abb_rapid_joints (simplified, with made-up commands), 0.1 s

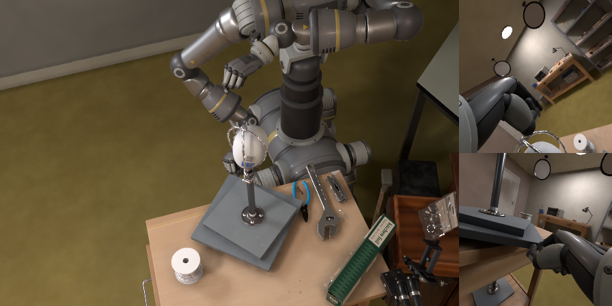R joints -24 44 -39 104 -65 -78 157, 278 -339 0, 64 -13 -76, 35 -83 44, 0, tips 29 54 86, 17 36 53, 5 34 54, -8 31 49, -19 31 46. L joints 115 -10 -87 101 44 -43 67, 367 -359 518, 22 -50 -84, -23 81 -54, 0, tips 18 -37 68, 15 -40 104, 5 -37 63, -8 -34 56, -19 -33 50. Torso joints 266. Camera 1321 -574 1479, -61 13 -78, 30 95 -8
T_ROB_R: MoveAbsJ [-24.3,43.9,-38.9,104.1,-64.8,-78.1,157.0], v10, fine, tool0;
T_ROB_R: g_MoveTo 0.0;
T_ROB_R: Set_thumb [29.0,54.2,86.1];
T_ROB_R: Set_index [17.0,35.5,53.3];
T_ROB_R: Set_middle [4.6,34.0,53.6];
T_ROB_R: Set_ring [-8.0,31.3,49.0];
T_ROB_R: Set_little [-18.6,31.3,45.7];
T_ROB_L: MoveAbsJ [115.2,-9.8,-86.6,100.8,43.6,-42.9,67.4], v10, fine, tool0;
T_ROB_L: g_MoveTo 0.0;
T_ROB_L: Set_thumb [17.9,-36.8,67.6];
T_ROB_L: Set_index [14.5,-39.8,104.2];
T_ROB_L: Set_middle [5.1,-36.7,62.5];
T_ROB_L: Set_ring [-8.3,-33.8,55.8];
T_ROB_L: Set_little [-18.8,-32.7,50.0];
Set_torso [266.4];

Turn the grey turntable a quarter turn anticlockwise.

T_ROB_R: MoveAbsJ [-24.7,47.2,-38.4,103.6,-62.1,-77.4,159.2], v150, fine, tool0;
T_ROB_R: Set_thumb [28.9,54.9,85.7];
T_ROB_R: Set_index [17.0,34.7,54.1];
T_ROB_R: Set_middle [4.6,34.1,53.6];
T_ROB_R: Set_ring [-8.2,31.8,49.7];
T_ROB_R: Set_little [-18.6,31.4,45.7];
T_ROB_L: MoveAbsJ [115.0,-9.8,-86.7,100.8,43.5,-42.8,67.4], v10, fine, tool0;
T_ROB_L: Set_thumb [17.5,-37.1,68.0];
T_ROB_L: Set_index [14.0,-39.8,104.1];
T_ROB_L: Set_middle [5.2,-36.2,63.3];
T_ROB_L: Set_ring [-8.4,-33.6,56.4];
T_ROB_L: Set_little [-18.8,-32.7,49.9];
